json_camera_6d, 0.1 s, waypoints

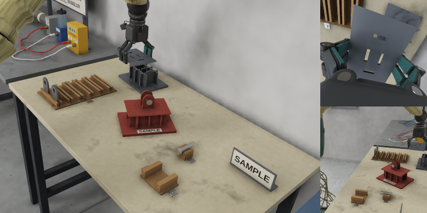R -103 -201 1407, -8 86 50, 80 -25 55, 109. Base. Camera 708, 8 -86 -51
{"arm": {"position": [-0.103, -0.201, 1.407], "rotation": [-0.596, -0.445, 0.668, 0.799, -0.247, 0.548], "gripper": 0.109}, "base": [0.000, 0.000, 0.000]}

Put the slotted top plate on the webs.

{"arm": {"position": [-0.121, -0.196, 1.465], "rotation": [-0.654, -0.431, 0.621, 0.752, -0.286, 0.594], "gripper": 0.100}, "base": [0.000, 0.000, 0.000]}
